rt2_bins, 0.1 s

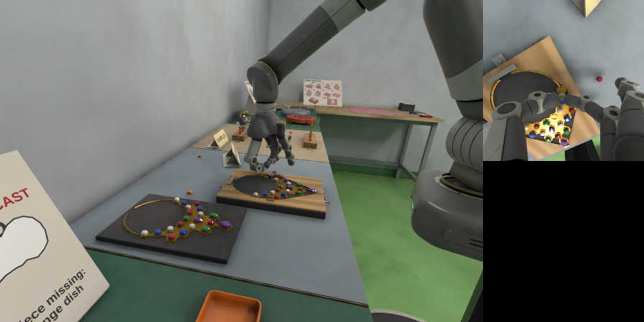R 562 52 846, -2 -8 -100, -19 -98 9, 6, tips 0 -18 158, 30 101 173, 0 11 160, -30 102 173. Base. Camera 217 747 1134, 50 -80 -33, -84 -54 5

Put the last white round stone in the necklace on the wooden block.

0 129 127 125 126 126 128 255 128 128 128 128 128 128 128 128 128 128 128 128 128 128 128
